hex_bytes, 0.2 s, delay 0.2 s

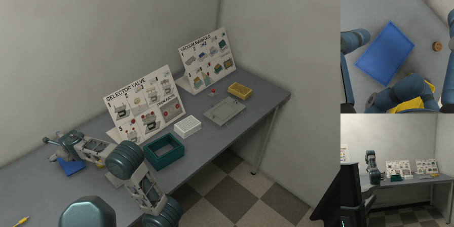R -455 1022 863, -35 81 47, 80 0 60, 110, tips 0 -64 158, 100 0 155, 0 64 158, 24 0 98. Base. Camera 1131, 0 67 74, 100 -1 0

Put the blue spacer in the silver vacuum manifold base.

7FA7FF80680780780751A800800800800800800800800800800800800800800800
